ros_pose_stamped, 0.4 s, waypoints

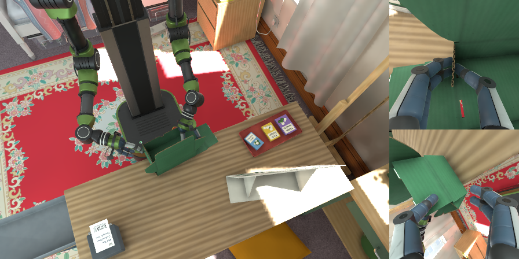R 495 -162 945, 38 57 -73, -40 -61 -68, 59, tips 0 -39 146, 12 37 146, -12 37 147. L 556 104 895, 78 -3 -63, -7 -100 -3, 0, tips 0 6 144, 12 -8 146, -12 -8 147. Base. Camera 1025 -110 2198, -38 18 -91, 40 92 1
right_pose: {position: {x: 0.4949, y: -0.1617, z: 0.9449}, orientation: {x: -0.892, y: 0.267, z: -0.107, w: 0.350}}
right_gripper: {position: 0.0586}
right_thumb: {thumb_x: 0.0000, thumb_y: -0.0389, thumb_z: 0.1457}
right_index: {index_x: 0.0115, index_y: 0.0368, index_z: 0.1465}
right_middle: {middle_x: -0.0115, middle_y: 0.0368, middle_z: 0.1465}
left_pose: {position: {x: 0.5560, y: 0.1036, z: 0.8947}, orientation: {x: -0.902, y: 0.037, z: -0.430, w: 0.000}}
left_gripper: {position: 0.0000}
left_thumb: {thumb_x: 0.0000, thumb_y: 0.0055, thumb_z: 0.1437}
left_index: {index_x: 0.0115, index_y: -0.0085, index_z: 0.1459}
left_middle: {middle_x: -0.0115, middle_y: -0.0079, middle_z: 0.1466}
base: {forward: 0.0000, left: 0.0000, turn_left: 0.000}

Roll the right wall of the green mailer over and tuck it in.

right_pose: {position: {x: 0.4931, y: -0.1557, z: 0.9402}, orientation: {x: -0.890, y: 0.232, z: -0.020, w: 0.393}}
right_gripper: {position: 0.0694}
right_thumb: {thumb_x: 0.0000, thumb_y: -0.0462, thumb_z: 0.1457}
right_index: {index_x: 0.0115, index_y: 0.0423, index_z: 0.1465}
right_middle: {middle_x: -0.0115, middle_y: 0.0423, middle_z: 0.1466}
left_pose: {position: {x: 0.5564, y: 0.1035, z: 0.8854}, orientation: {x: -0.906, y: 0.038, z: -0.422, w: -0.001}}
left_thumb: {thumb_x: 0.0000, thumb_y: -0.0166, thumb_z: 0.1312}
left_index: {index_x: 0.0115, index_y: 0.0119, index_z: 0.1367}
left_middle: {middle_x: -0.0115, middle_y: 0.0106, middle_z: 0.1363}
base: {forward: -0.0001, left: 0.0001, turn_left: 0.000}
